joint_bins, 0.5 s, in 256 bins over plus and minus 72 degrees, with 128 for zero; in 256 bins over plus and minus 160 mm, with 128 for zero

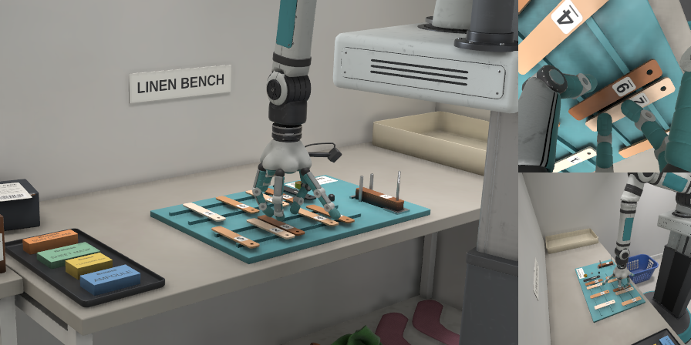R joints 13 61 112 -1 6 -89, 462 -96 54, 0 0 -100, 23 97 0, 38, tips 0 -27 146, 112 -37 130, 16 22 146, -16 22 147, -112 -37 129. Torso joints 860. Camera -512 1264 596, 59 -77 -27, -79 -61 3

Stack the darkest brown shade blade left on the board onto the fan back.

128 133 124 128 127 128 61 128 128 128 128 128 128 128 128 128 128 128 128 128 128 128 128
